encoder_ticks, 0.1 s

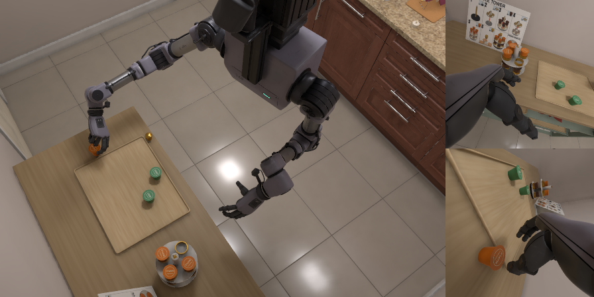R joints 9 42 75 87 -61 -119, 522 -480 87, 61 -8 -79, 13 99 0, 57, tips 15 11 125, 24 83 125, 5 83 126, -11 40 66, -27 38 59. L joints -17 -3 140 26 -86 37, 357 143 208, -2 -72 -69, -95 -20 23, 96, tips 15 12 123, 26 -105 124, 5 -106 125, -16 -106 122, -40 -102 103. Torso joints 713. Base. Camera 844 493 1614, -39 -32 -87, -66 75 2
2154,2526,2899,3039,1353,692,57,15,11,125,24,83,125,5,83,126,-11,40,66,-27,38,59,1854,2014,3646,2339,1066,2471,96,15,12,123,26,-105,124,5,-106,125,-16,-106,122,-40,-102,103,713,0,0,2048

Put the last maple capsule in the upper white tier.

2185,2524,2824,3058,1336,633,57,15,11,125,24,83,125,5,83,126,-11,40,66,-27,38,59,1854,2016,3646,2340,1068,2472,96,15,12,123,26,-105,124,5,-106,125,-16,-106,122,-40,-102,103,713,0,0,2048
